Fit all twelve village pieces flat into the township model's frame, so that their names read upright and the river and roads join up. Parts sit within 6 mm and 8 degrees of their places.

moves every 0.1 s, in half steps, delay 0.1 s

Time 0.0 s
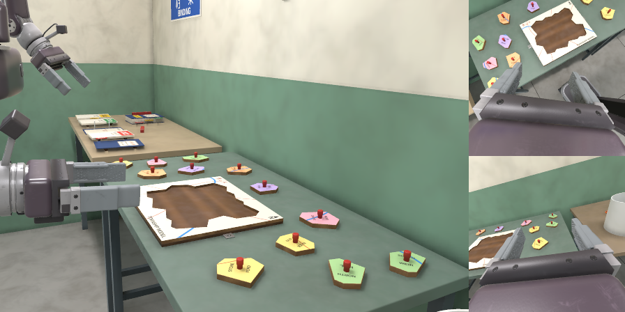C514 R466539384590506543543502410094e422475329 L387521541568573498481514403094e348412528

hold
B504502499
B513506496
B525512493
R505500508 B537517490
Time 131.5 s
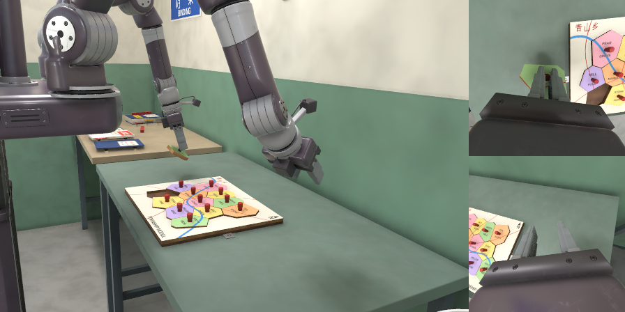C514 R542556451547564561579500439043e483459425 L458575587526596504514500401014e424456566

L494500445498546494500
L492502445497544492500
L492504445497544490500
L492502445497546488500
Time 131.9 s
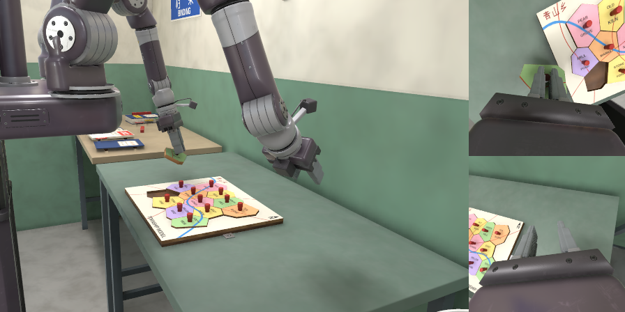C514 R542556451547564561579500439043e483459425 L457576575530595494481500402014e421457561

L493502443495546486500
L491504443491544485500
L491504443489544485500e498514504
L493504443489544485500e505514510
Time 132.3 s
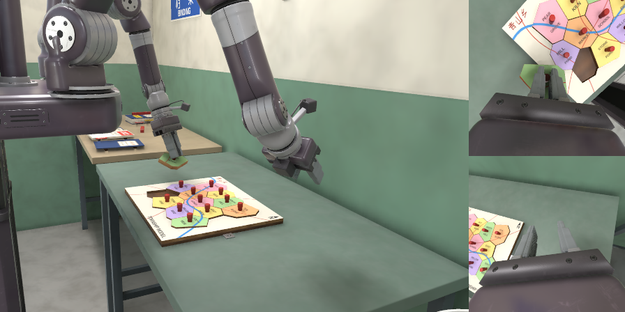C514 R542556451547564561579500439043e483459425 L456577563535591479450500413014e417460557

L493504443489544485500e509518511
L489506443485544485500
L487504441483546485500
L487504441483546487500
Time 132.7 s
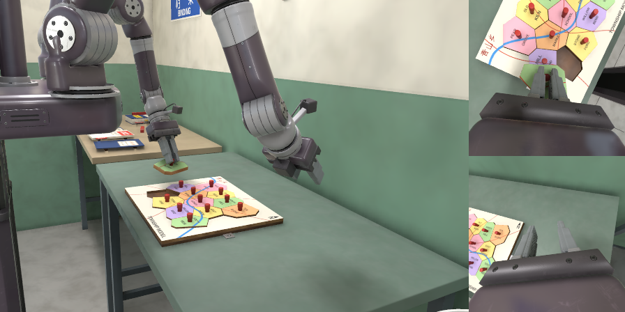C514 R542556451547564561579500439043e483459425 L454578551535585460425500434014e418463559

L487504441483546489500
L486506445483544491500
L486508445483544493500
L484510449482544495500
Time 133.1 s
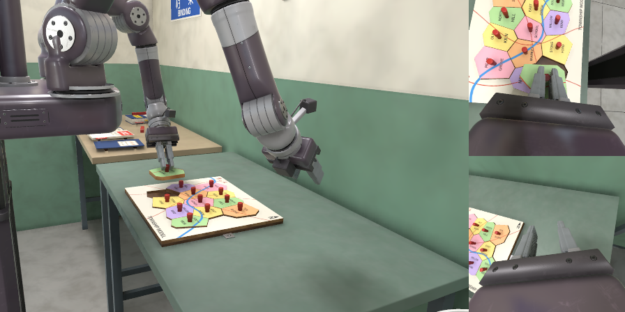C514 R542556451547564561579499439043e483459425 L452579540526577442409500459014e422469560

L485518459484542497500
L487528469486538497500e544546508
L492528481492526497500
L495522492496514500500
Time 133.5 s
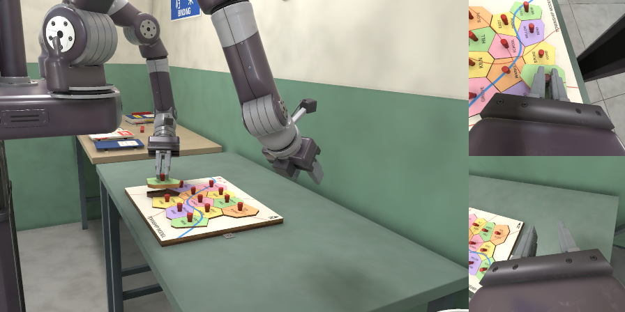C514 R542556451547564561579499439043e483459425 L450585530506569427400500492014e430478561

L496510498
hold
hold
hold
